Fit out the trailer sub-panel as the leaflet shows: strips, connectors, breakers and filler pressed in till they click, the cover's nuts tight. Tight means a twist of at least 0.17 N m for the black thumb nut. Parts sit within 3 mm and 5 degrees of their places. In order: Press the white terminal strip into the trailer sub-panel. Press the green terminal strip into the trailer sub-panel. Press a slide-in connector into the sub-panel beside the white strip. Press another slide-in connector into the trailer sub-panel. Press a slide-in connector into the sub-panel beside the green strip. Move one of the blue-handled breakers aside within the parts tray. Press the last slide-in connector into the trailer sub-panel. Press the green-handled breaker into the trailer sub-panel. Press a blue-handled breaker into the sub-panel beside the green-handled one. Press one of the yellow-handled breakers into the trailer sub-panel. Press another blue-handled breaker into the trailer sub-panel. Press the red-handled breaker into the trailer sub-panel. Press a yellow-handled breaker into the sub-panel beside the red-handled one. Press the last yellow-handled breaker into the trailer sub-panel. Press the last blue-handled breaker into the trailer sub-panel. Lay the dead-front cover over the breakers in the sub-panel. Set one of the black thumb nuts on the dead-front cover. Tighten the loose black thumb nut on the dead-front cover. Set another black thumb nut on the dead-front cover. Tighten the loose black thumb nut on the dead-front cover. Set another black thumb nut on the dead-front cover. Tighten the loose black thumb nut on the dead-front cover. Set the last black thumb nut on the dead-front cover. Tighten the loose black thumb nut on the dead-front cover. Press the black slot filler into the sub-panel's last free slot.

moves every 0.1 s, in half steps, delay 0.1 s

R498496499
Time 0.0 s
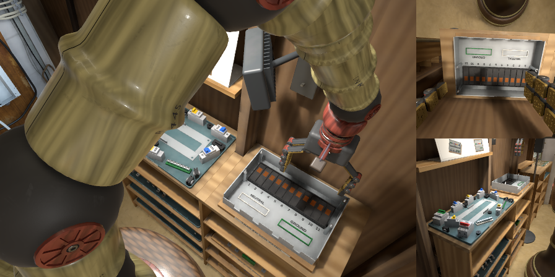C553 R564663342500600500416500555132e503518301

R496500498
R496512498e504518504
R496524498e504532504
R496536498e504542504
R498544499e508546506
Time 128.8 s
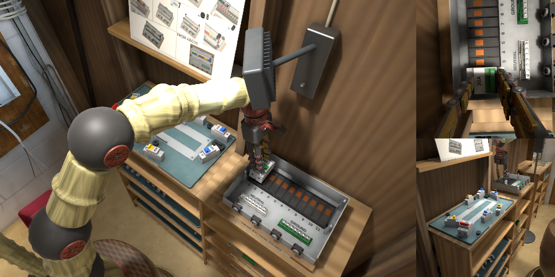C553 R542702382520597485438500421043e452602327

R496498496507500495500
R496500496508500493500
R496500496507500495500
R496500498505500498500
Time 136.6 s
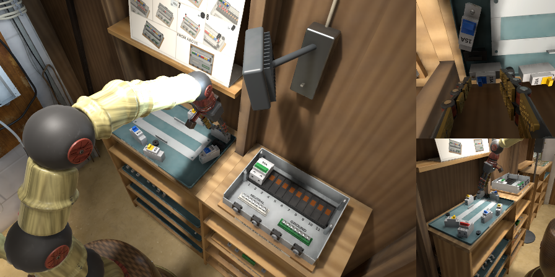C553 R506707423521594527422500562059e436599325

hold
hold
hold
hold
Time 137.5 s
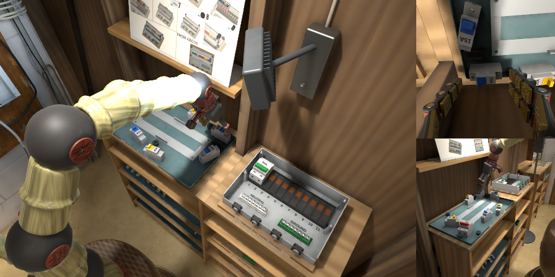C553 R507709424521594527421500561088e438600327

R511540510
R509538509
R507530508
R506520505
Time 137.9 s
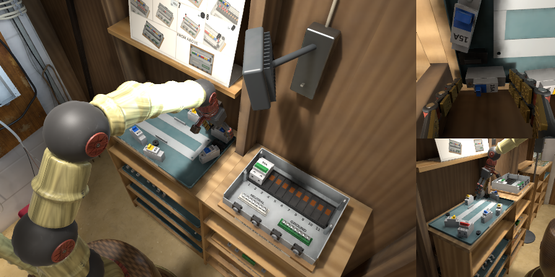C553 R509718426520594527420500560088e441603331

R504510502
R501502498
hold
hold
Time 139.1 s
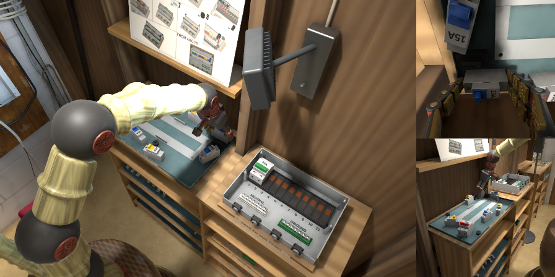C553 R510721427520594527420500560076e443604333

hold
hold
hold
R498488495
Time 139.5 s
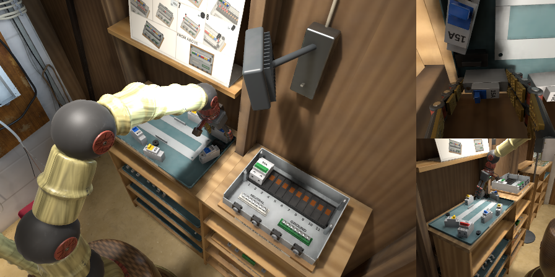C553 R510721427520594527420500560075e443604333

R494474490503502499500
R491456482504506496500
R487442469505510491500
R489434456506518488500
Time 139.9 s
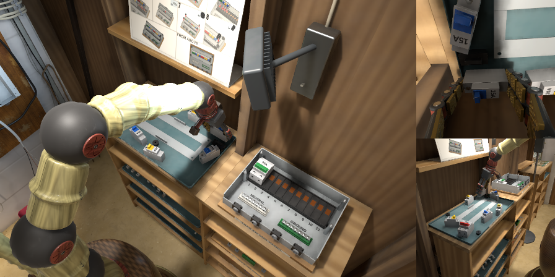C553 R508715425523593528422501562075e440602330

R493430443506526488500
R504434435505532491500
R516444432503534495500
R530456432499536497500
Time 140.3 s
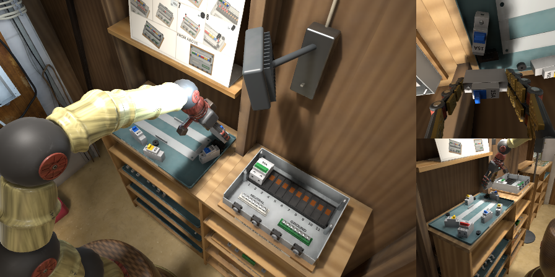C553 R508700410537589526438503578075e428596313

R538466434500538500500
R541472436500538500500
R545478438500538500500
R549480442500538500500
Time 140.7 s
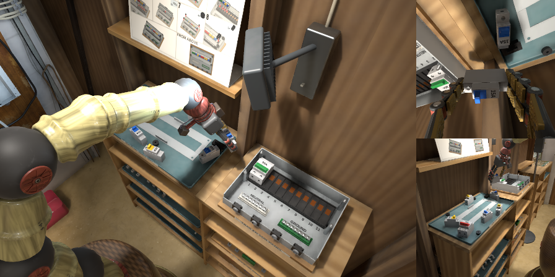C553 R515695398542589516459503591075e427595310

R552484446500538500500
R555488449500538500500
R557492455500538500500
R559494458501538498500
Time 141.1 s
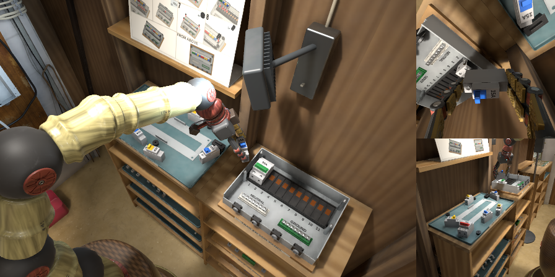C553 R528692386545589503489502599075e430595311

R562496462504538497500
R562500466504536497500
R559504472504536497500
R556510477504536497500
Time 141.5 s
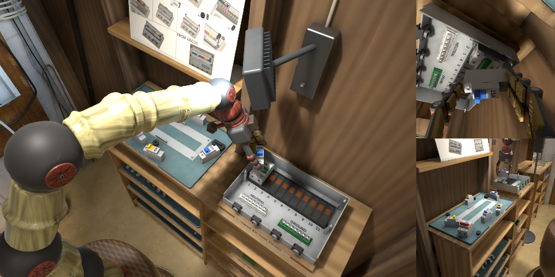C553 R541692379545589493517499599075e437597315

R552514481504536500500
R546520485504536502500
R537526489504536504500
R526530493505532507500
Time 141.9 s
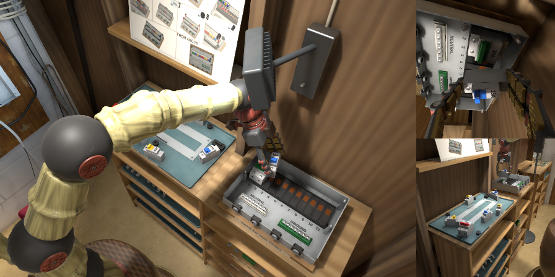C553 R551697376540590484543497590075e447601322

R513532496504528509500
R502534496502522510500
R495534497502518510500
R492530498501512507500
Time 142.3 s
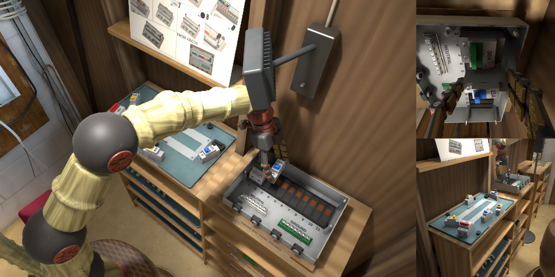C553 R553704376531593480557499582075e454605326

R492526498500508504500
R494516499501504503500
R496504498
hold
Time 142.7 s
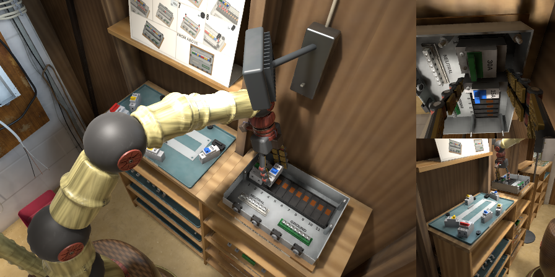C553 R552710376527594479562500579075e457607328

hold
hold
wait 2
R496496500
hold
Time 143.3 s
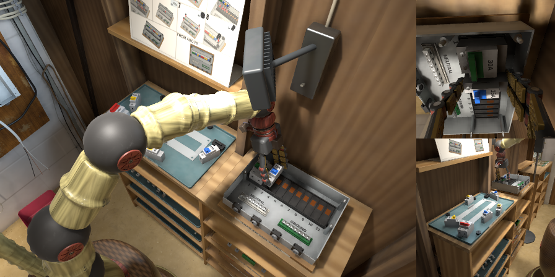C553 R552710376527594479562500579075e457607328

R497496501
hold
hold
R496500500496500503500
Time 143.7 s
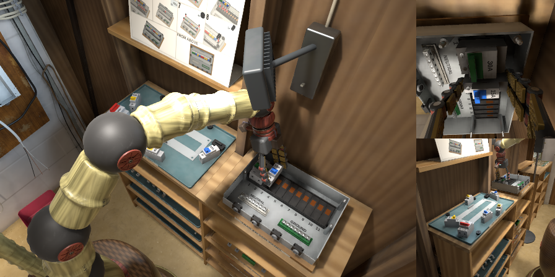C553 R552710376527594479562500579075e457607328

R493502501493500505500
R494504504492500507500
R495502502493500505500
R494504499496500504500
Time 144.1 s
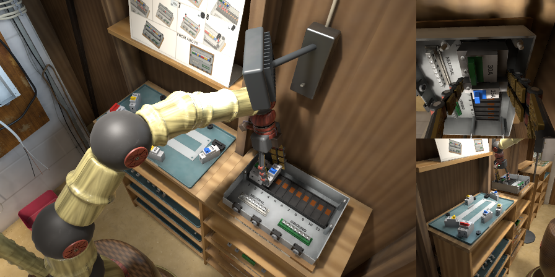C553 R551711377523594474562507579075e459609331

R495506497
R498504499501500498500
R500504500504500496500
R499502502508500493500
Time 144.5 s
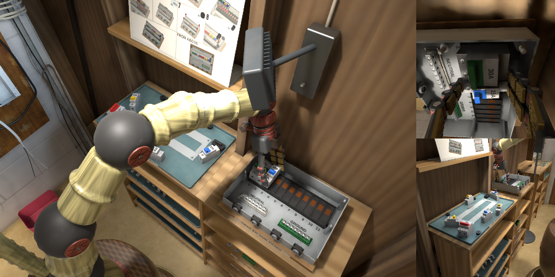C553 R551713377522594473562508578075e460610332

R498502499511500492500
R498506499510500494500
R498512499507500495500
R498516499
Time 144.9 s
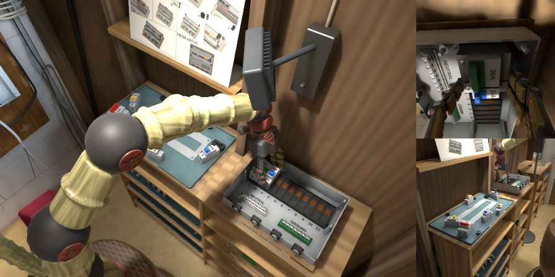C553 R551714376526594479561500579075e457608329

R498522499501500498500
R498530499
R498534499
R498534499
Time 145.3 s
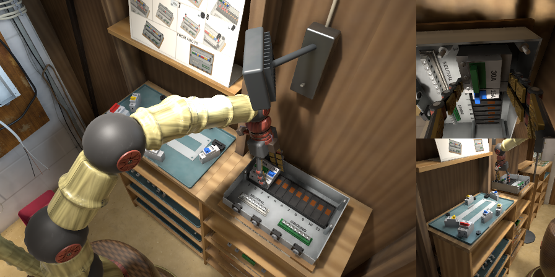C553 R550714376528594479562500579076e457608330

R498532499501500503500
R498522499
R499510497
R499500497
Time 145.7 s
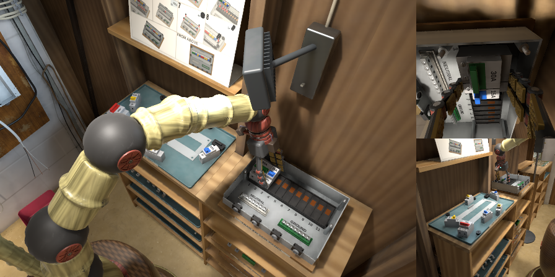C553 R550714376528594478562500579075e457608330

R499490497
R498488499
hold
hold
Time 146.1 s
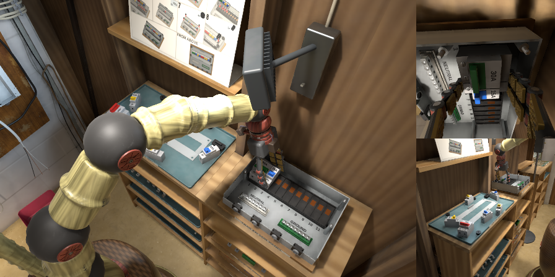C553 R550714376527594479562500579075e456608329

R498488499502500501510
hold
hold
hold
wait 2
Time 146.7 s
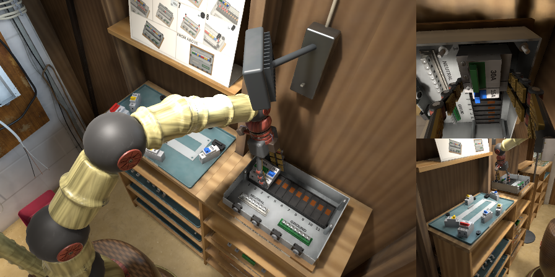C553 R551713376528594479562499579079e456607328

R498504499499500502500
hold
R496490500
R490474502
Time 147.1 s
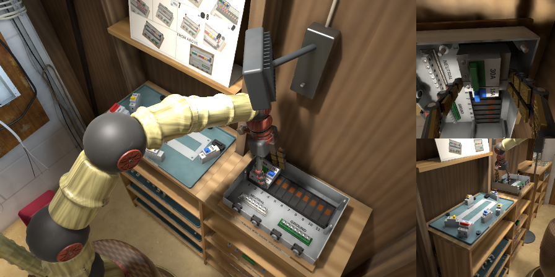C553 R551713376527594479562500579086e456607329

R483462507502498501500
R476458512502492501500
R475464514502490501500
R478472512504492502500
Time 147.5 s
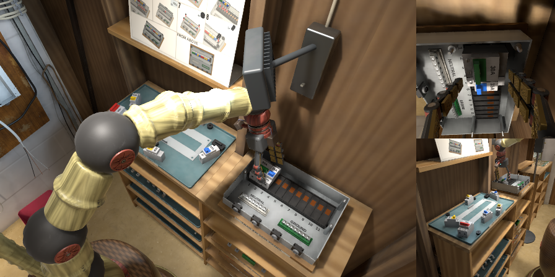C553 R547706378527594481559499581085e452604326

R486482506
hold
R498496499500500500500
hold
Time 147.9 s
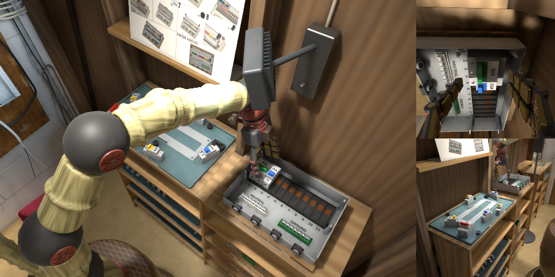C553 R545703380527595483557499582085e451603326

hold
hold
R488492501502494501470
R475486505502488501500
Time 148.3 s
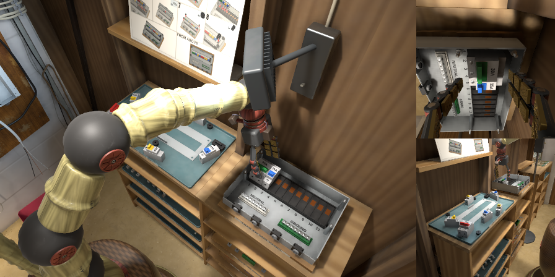C553 R544703380527595484555498583085e450603325

R461478511504482502500
R449474517505476503500
R440476517505470503500
R436482517505466503500
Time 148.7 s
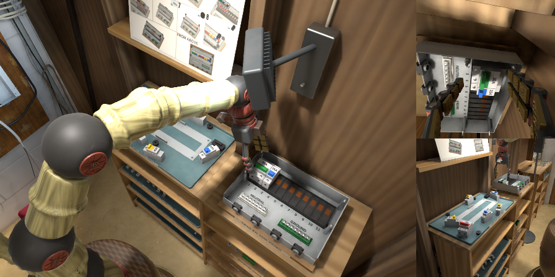C553 R536699383528595490543496590080e444600322

R434488520505464503500
R435492523503464504500
R439494527501464503500
R443494534502462501500
